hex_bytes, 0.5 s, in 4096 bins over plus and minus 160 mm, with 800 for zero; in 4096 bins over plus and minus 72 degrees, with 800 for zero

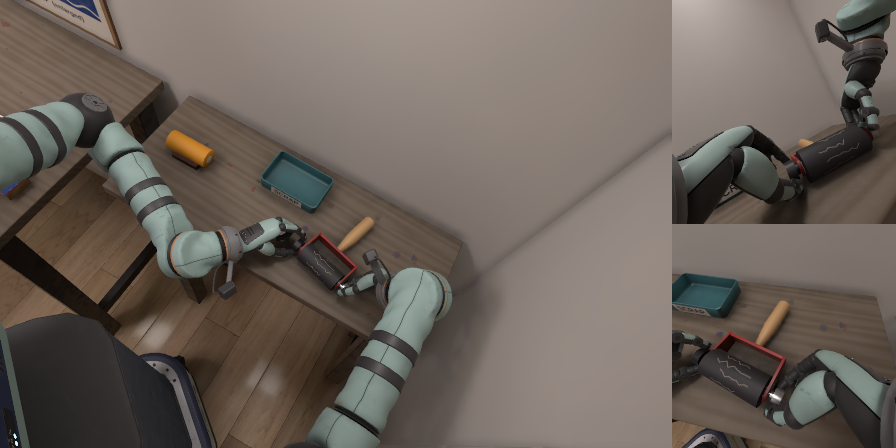R 138 771 254, -71 71 -3, 54 58 61, 12, tips 13 23 105, 13 57 105, 5 37 62. L 41 772 335, 70 71 4, -54 57 -62, 12, tips 13 -23 105, 13 -59 105, 5 -36 62. Base. Camera 1616, 14 89 44, 99 -15 0

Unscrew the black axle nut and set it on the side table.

8057E78016917FC72BFFF80F87B7DD81F78D7DC8017FE7D78067E98006947F1737FFF8007987D580B86D7DB8018017C9800800800
